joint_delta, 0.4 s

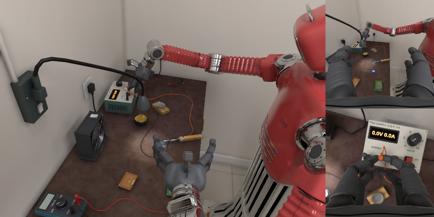R joints 70 36 -48 77 -123 82 -79, 716 -276 885, 43 13 -89, 29 -96 0, 5, tips 19 -8 146, 18 13 146, -18 5 145, -18 -6 145. L joints 27 33 24 116 -60 94 -124, 414 255 1091, 14 -99 -10, -99 -14 1, 126, tips 18 74 147, 18 -74 147, -18 -74 147, -18 74 147. Torso joints 356. Camera 411 705 1553, 12 -78 -61, -98 -19 6

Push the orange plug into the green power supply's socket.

R504500500500502505500495t500517490i501474487m500478487r500522487
